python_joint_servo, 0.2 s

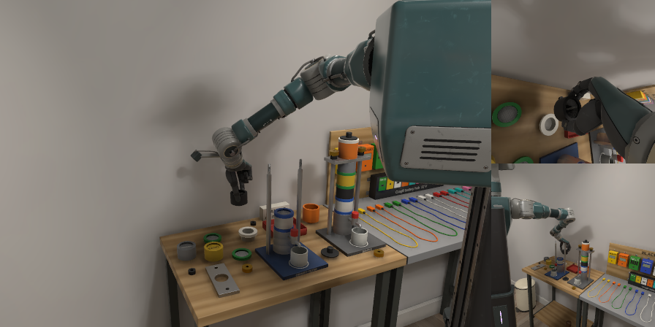R joints 73 67 -108 83 -129 76 -69, 456 -523 149, -18 -3 -98, 14 -99 0, 48, tips 15 14 124, 24 77 126, 6 76 125, -10 41 57, -22 41 51. Torso joints 857. Base. Camera 169 578 595, 22 -93 -29, -97 -23 -1
arm.servo_j([1.271, 1.174, -1.884, 1.441, -2.257, 1.324, -1.198])
arm.gripper.move(0.048)
arm.move_thumb(0.015, 0.014, 0.124)
arm.move_index(0.024, 0.077, 0.126)
arm.move_middle(0.006, 0.076, 0.125)
arm.move_ring(-0.010, 0.041, 0.057)
arm.move_little(-0.022, 0.041, 0.051)
torso.move(0.857)
base.move(0.000, 0.000, 0.000)

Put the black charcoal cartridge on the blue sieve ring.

arm.servo_j([1.335, 1.390, -1.889, 1.756, -2.380, 1.336, -1.312])
arm.gripper.move(0.033)
arm.move_thumb(0.017, 0.044, 0.118)
arm.move_index(0.022, 0.061, 0.122)
arm.move_middle(0.006, 0.062, 0.121)
arm.move_ring(-0.010, 0.043, 0.056)
arm.move_little(-0.022, 0.042, 0.051)
